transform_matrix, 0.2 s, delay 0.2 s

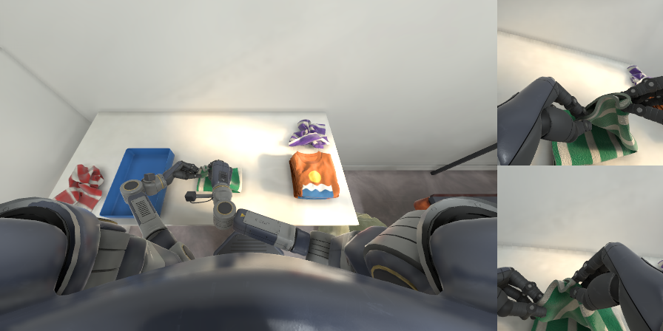R 399 152 153, 50 48 -72, 87 -27 41, 1, tips 14 36 125, 22 52 126, 1 52 126, -12 47 122, -28 49 109. L 400 216 100, 0 -86 -50, -100 0 0, 0, tips 17 -37 125, 21 -51 126, 9 -52 127, -13 -47 122, -27 -49 110. Base. Head 0 62. Camera 96 1 746, 47 0 -88, 0 -100 0
right matrix: 0.000 0.868 0.497 0.399 0.834 -0.275 0.479 0.152 0.552 0.414 -0.724 0.153; gripper: 0.001; thumb: 0.014 0.036 0.125; index: 0.022 0.052 0.126; middle: 0.001 0.052 0.126; ring: -0.012 0.047 0.122; little: -0.028 0.049 0.109
left matrix: 0.001 -1.000 0.002 0.400 -0.504 -0.002 -0.864 0.216 0.864 0.000 -0.504 0.100; gripper: 0.000; thumb: 0.017 -0.037 0.125; index: 0.021 -0.051 0.126; middle: 0.009 -0.052 0.127; ring: -0.013 -0.047 0.122; little: -0.027 -0.049 0.110
base: 0.000 0.000 0.000
head: -0.001 1.081

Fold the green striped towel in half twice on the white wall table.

right matrix: 0.001 0.868 0.496 0.443 0.861 -0.253 0.441 0.148 0.508 0.427 -0.748 0.156; gripper: 0.000; thumb: 0.020 0.076 0.104; index: 0.018 0.028 0.114; middle: 0.005 0.040 0.119
left matrix: 0.002 -1.000 -0.001 0.435 -0.527 0.000 -0.850 0.225 0.850 0.002 -0.527 0.124; gripper: 0.001; thumb: 0.021 -0.078 0.103; index: 0.018 -0.027 0.114; middle: 0.005 -0.038 0.119
